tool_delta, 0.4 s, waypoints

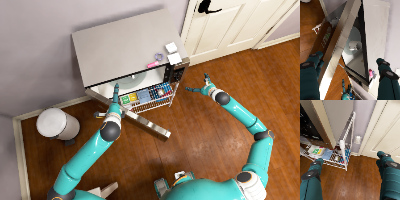R 293 1127 458, -37 66 66, 83 -7 55, 126, tips 0 -75 146, 12 74 147, -12 74 147. L -152 864 255, -4 73 69, 5 -69 73, 126, tips 0 75 146, 12 -74 147, -12 -74 147. Camera 1198, 0 96 29, 100 0 0

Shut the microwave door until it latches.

R500500500500500500499t500501500i500500500m500500500 L467535530499502490499t500500500i500500500m500500500
